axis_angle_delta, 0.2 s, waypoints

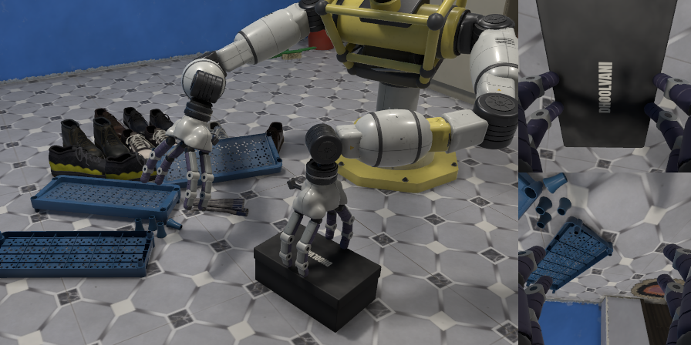R 1061 -269 234, 45 -6 -89, 14 99 0, 200, tips 29 -113 235, 29 113 234, -29 112 235, -29 -113 235. L 952 194 144, 0 0 -100, -99 14 0, 159, tips 29 94 235, 29 -90 234, -29 -91 235, -29 89 234. Camera 1993 782 1022, -70 -54 -47, -61 79 0

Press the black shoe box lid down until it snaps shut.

right position: 0.0 0.1 0.0; rotation: 0.10 -0.31 0.94 0.4; gripper: 20.0; thumb: 0.0 0.0 0.0; index: 0.0 0.1 0.0; middle: 0.0 0.0 0.0; ring: 0.0 0.0 0.0
left position: 0.0 0.0 -1.0; rotation: 0.70 -0.63 0.33 0.1; gripper: 15.7; thumb: 0.0 0.3 0.0; index: 0.0 0.3 0.0; middle: 0.0 0.3 0.0; ring: 0.0 -0.3 0.0
